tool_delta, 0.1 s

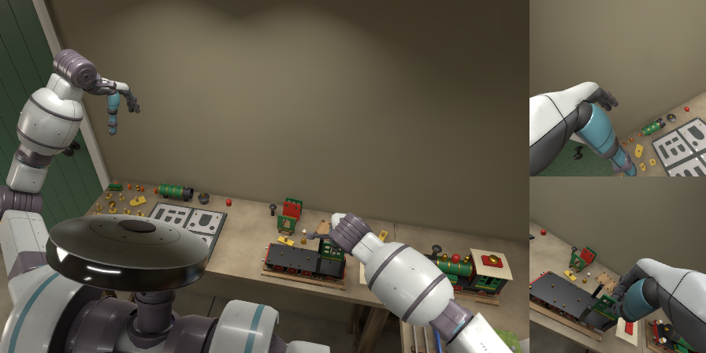R 231 901 741, 2 100 9, 23 -10 97, 0, tips 21 49 153, 34 68 154, 10 69 154. L -468 639 1059, 0 100 0, -21 0 -98, 119, tips 22 14 152, 33 -129 154, 9 -130 154. Base. Camera 1115, 0 64 77, 100 -1 0

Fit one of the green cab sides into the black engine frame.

R500499506500500500500t501512496i499495498m499495498 L500500500i500500500m500500500 B500500500
